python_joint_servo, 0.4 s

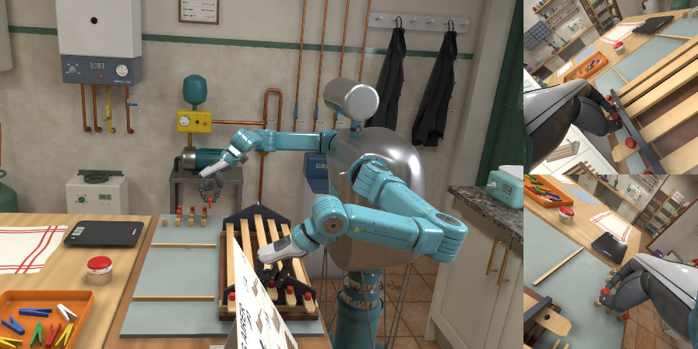R joints 97 9 -77 88 52 -83 77, 574 59 981, -1 18 -98, 100 7 0, 3, tips 15 33 124, 16 58 125, 7 44 65. L joints 117 112 -93 106 98 -66 0, 383 547 976, 1 -17 -98, -100 -7 0, 4, tips 15 -33 125, 16 -60 126, 7 -44 73. Torso joints 231. Base. Camera 448 1413 1516, -3 -95 -31, -100 1 6
right.servo_j([1.697, 0.153, -1.348, 1.544, 0.909, -1.447, 1.340])
right.gripper.move(0.003)
right.move_thumb(0.015, 0.033, 0.124)
right.move_index(0.016, 0.058, 0.125)
right.move_middle(0.007, 0.044, 0.065)
left.servo_j([2.037, 1.947, -1.618, 1.843, 1.711, -1.154, -0.001])
left.gripper.move(0.004)
left.move_thumb(0.015, -0.033, 0.125)
left.move_index(0.016, -0.060, 0.126)
left.move_middle(0.007, -0.044, 0.073)
torso.move(0.231)
base.move(0.000, 0.000, 0.000)

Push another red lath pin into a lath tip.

right.servo_j([1.718, 0.024, -1.337, 1.643, 0.898, -1.600, 1.511])
right.gripper.move(0.000)
right.move_thumb(0.017, 0.040, 0.122)
right.move_index(0.017, 0.052, 0.122)
right.move_middle(0.007, 0.045, 0.065)
left.gripper.move(0.001)
left.move_thumb(0.015, -0.035, 0.124)
left.move_index(0.016, -0.058, 0.125)
left.move_middle(0.007, -0.044, 0.072)
